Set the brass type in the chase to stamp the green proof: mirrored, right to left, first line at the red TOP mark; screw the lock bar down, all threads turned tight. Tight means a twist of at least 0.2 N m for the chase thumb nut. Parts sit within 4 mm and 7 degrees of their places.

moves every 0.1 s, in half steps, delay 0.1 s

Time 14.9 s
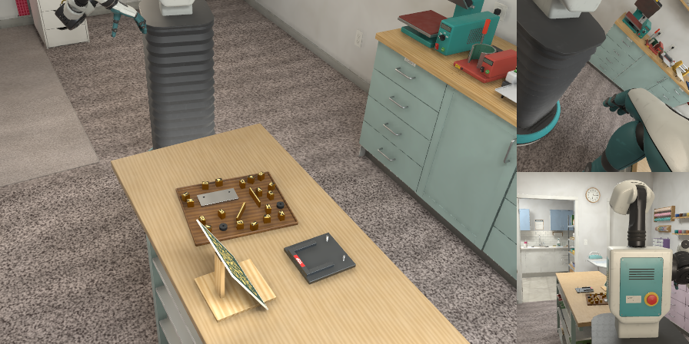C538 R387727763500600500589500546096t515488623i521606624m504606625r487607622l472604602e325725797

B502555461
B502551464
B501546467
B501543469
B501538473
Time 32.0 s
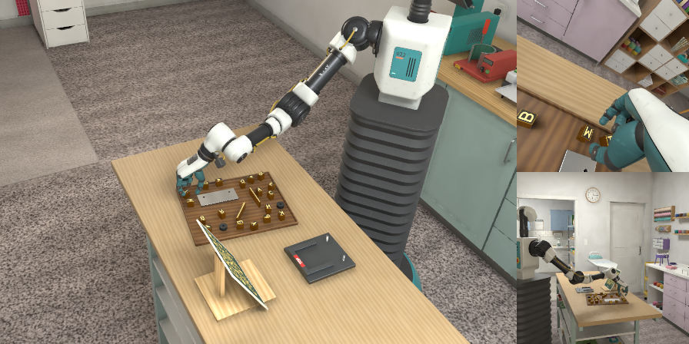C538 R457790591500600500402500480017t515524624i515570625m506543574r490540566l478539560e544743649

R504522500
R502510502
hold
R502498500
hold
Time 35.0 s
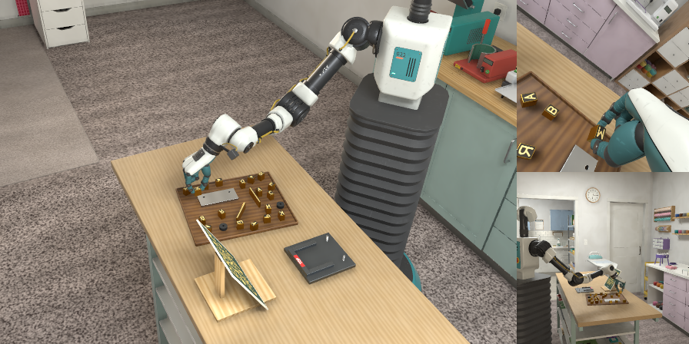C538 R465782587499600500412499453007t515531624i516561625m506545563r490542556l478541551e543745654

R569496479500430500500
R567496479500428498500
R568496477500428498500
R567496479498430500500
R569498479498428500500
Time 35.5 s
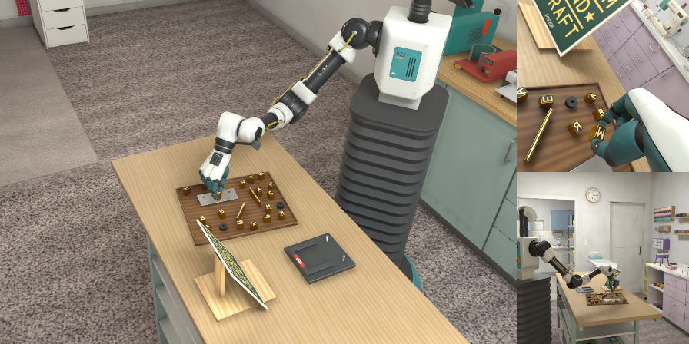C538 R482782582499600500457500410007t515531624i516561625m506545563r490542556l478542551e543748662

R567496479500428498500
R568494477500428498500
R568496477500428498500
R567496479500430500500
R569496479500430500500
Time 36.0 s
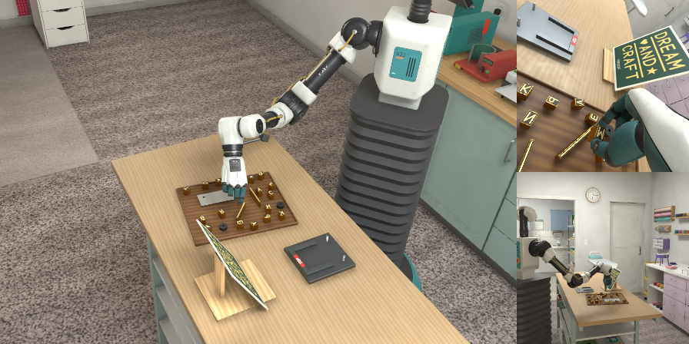C538 R499782576499600500519500402007t515531624i516561625m506545563r490542556l478542551e543747660

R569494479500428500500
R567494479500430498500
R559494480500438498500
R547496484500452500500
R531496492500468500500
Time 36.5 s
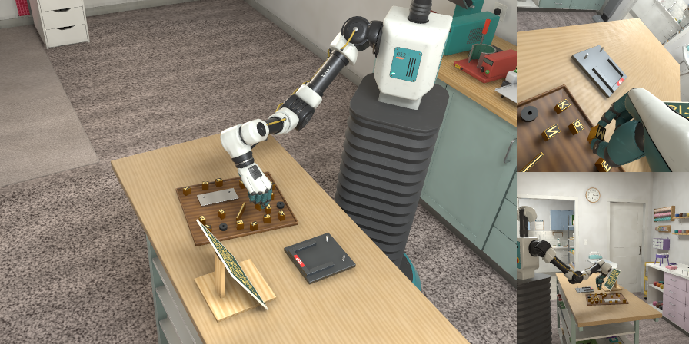C538 R515782570500600500570500429007t515531624i516561625m506545563r490542556l478542551e546744646

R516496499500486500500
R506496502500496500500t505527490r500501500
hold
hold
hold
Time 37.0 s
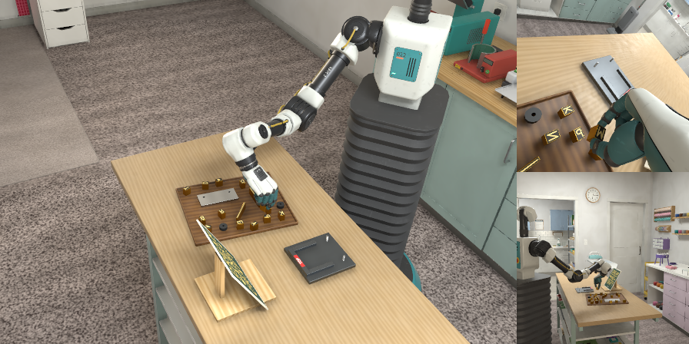C538 R517782570500600500577500436007t516531624i516561625m506545563r490543556l478542551e548743642

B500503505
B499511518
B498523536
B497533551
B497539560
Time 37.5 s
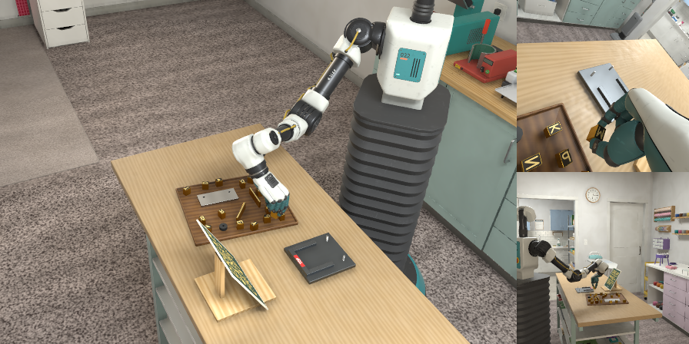C538 R529782560500600499581499442007t517531624i516561625m506545563r490543556l478542551e554743636

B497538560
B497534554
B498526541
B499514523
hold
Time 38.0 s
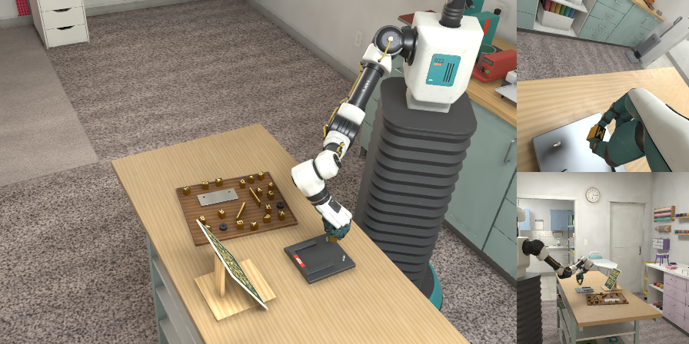C538 R570782536499600500591501458007t517531624i516561625m506545563r490543556l478542551e578743615

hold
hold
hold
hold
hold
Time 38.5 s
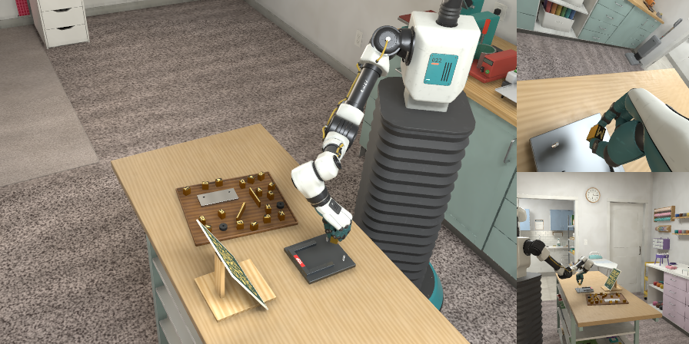C538 R569782536500600500591500459007t517531624i516561625m506545563r490543556l478542551e580742613

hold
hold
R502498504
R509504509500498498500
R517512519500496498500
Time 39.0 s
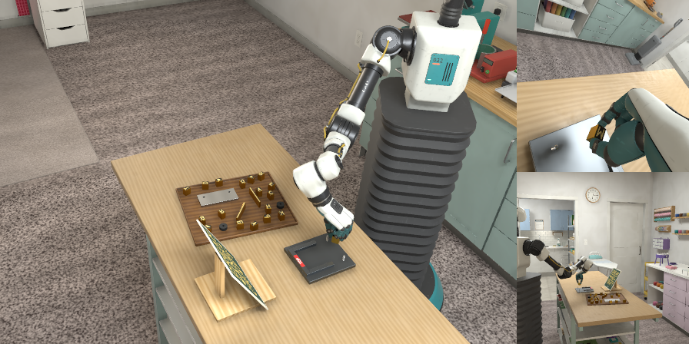C538 R569782536500600500591500459007t517531624i516561625m506545563r490543556l478542551e580743614

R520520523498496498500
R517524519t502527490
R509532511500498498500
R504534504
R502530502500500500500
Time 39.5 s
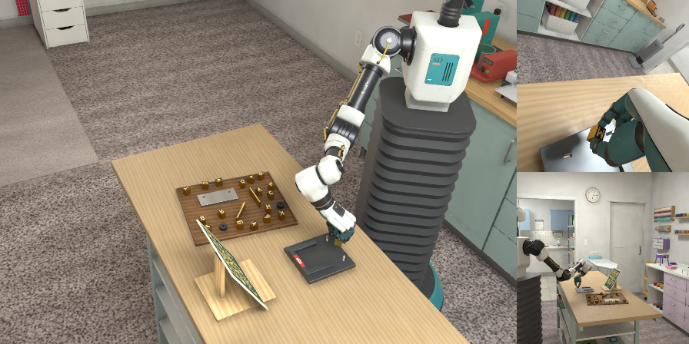C538 R573789540502600499592498461007t516531624i516561625m506545563r490543556l478542551e581747618

R502518502t502521493i503479492
R502506502t501507498i501493498
Rt500499500i500501500
R502496502t500497500i500503500
Rt500495500i500505500
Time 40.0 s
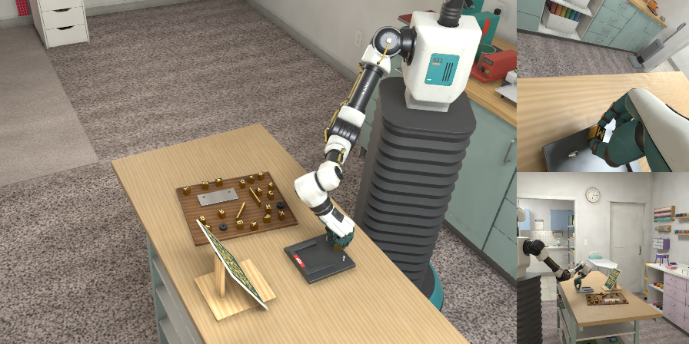C538 R573793540502600499592498461010t516529624i516563626m506545563r490543556l478542551e582747618

Rt500492500i499508500m500498503r500499502l500499504
Rt500494500m500498507r500498506l500499503
Rt499497500i499504500m500498508r500499505l501498506
Rt499500500m500500506r500499503l500499503
Rm500501505r500500502
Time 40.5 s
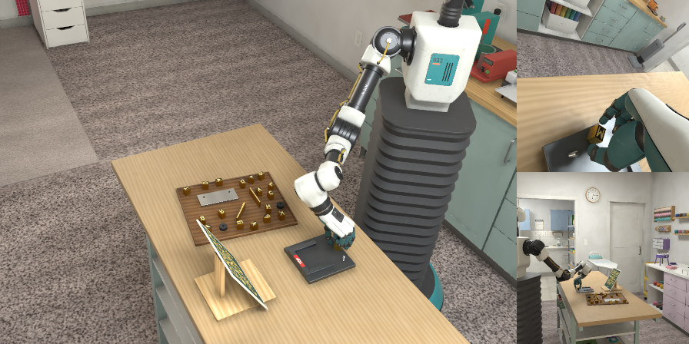C538 R573793540502600499592498461020t515522624i515571626m506542570r490541561l479540555e582747618

Rr500500502l500500502
R502496504500508502500r500500502
R502496504502520504500r500500502
R502496504502544502500r500500502l500500502
R502498502500570500500
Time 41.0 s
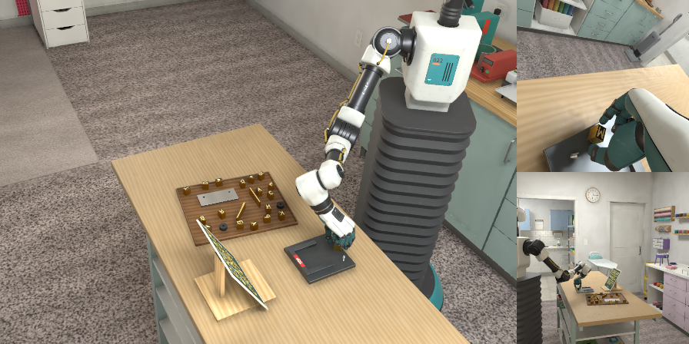C538 R573793540500600500588500452020t515522624i515571626m507543574r490541564l478540558e582749620

R502498504500592500500r500500502
R504496504500602500500r500499501
R504496502500608500500
R502496500500608500500
R502496500500610500500
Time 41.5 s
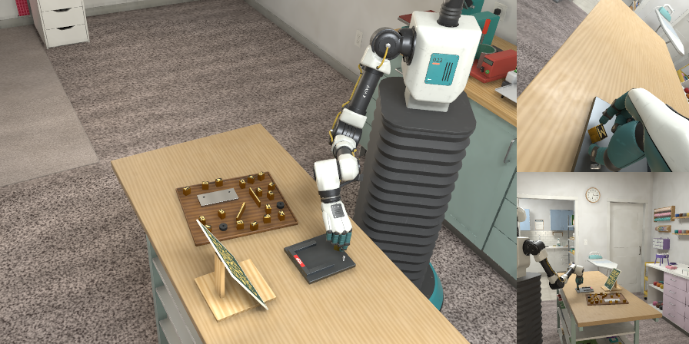C538 R573793540500600500522500402020t515522624i515571626m507543574r490540566l478540559e589760635

R504498500500608502500
R504498500500610502500
R504498500500608502500
R502498500502610502500
R502496500502610502500
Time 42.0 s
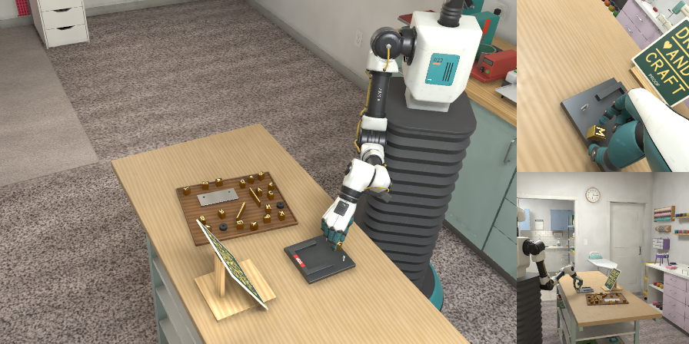C538 R573793540501600499433500426020t515522624i515571626m507543574r490540566l478540559e611764634

R504496500502610502500
R504496500502608500500
R504496500502604500500
R502496500502596502500
R504496500502574502500
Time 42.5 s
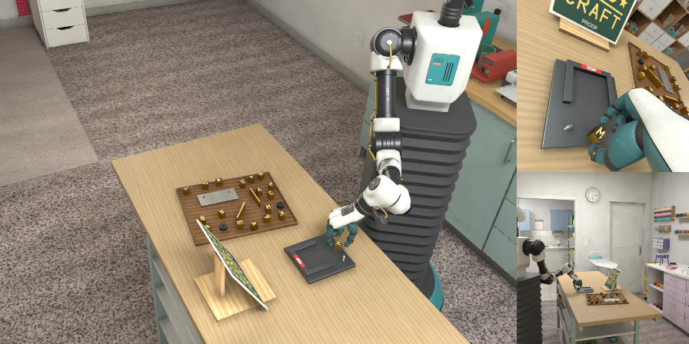C538 R573793540500600499401501512020t515522624i515571626m507543574r490540566l478540559e619756617

R504494502502548500500t500505500i500494500
R502494504502524500500
Rt500505500i500494500
Rt500504500i500493500
Rt500504500i500494500
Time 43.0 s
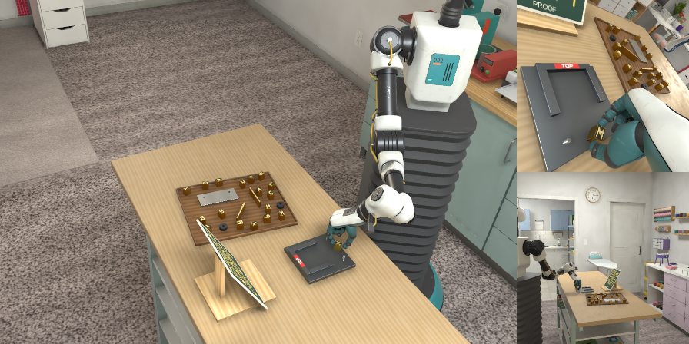C538 R573793540499600500409499541012t515527624i515565626m507543574r490540566l478540559e618748607

Rt500504500i500493500
R502498500t500504499i501493498
Rt501515496i503483494m500500498r500500498l501500498
Rt503525490i505474488m500500497r500500497
Rt503529488i505473487l501501497
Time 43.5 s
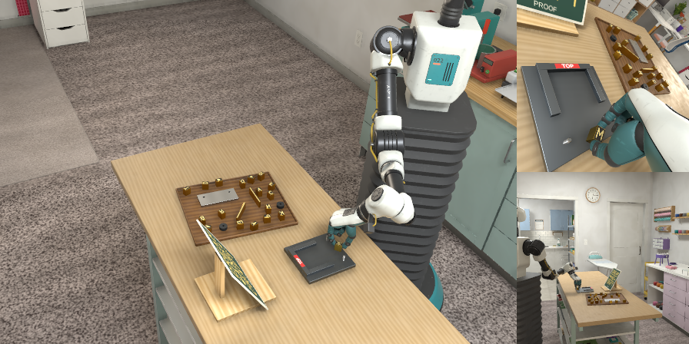C538 R573793540499600500409500541008t515529625i516560626m507544573r490540565l479540559e618748607

R502494502t503530488i505472487m500500497r500500497
R502484502m500500497r500500497l500500498
R502474502t503528489m500500497l500500498
R494460498498492500500m500500497r500500497l500500498
R484454497500482500500
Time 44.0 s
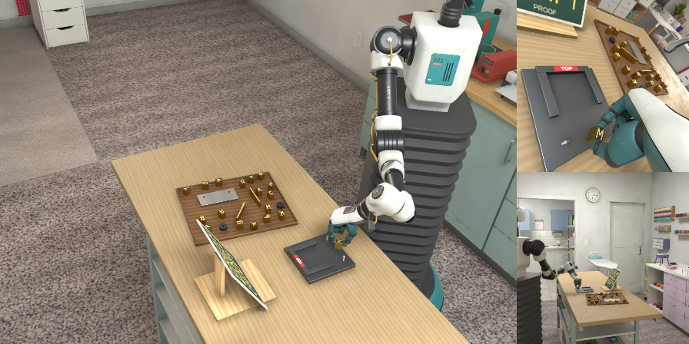C538 R573790540500600500409500541007t514530624i517560626m507544568r490540561l479540555e618748607

R465462491500464500500t504529489m500500497r500501497l500501498
R447476486500448500500
R437484483500436500500t505529489m500500497l500501498
R432486481500430502500r499501498l500501498
R432486479498430502500
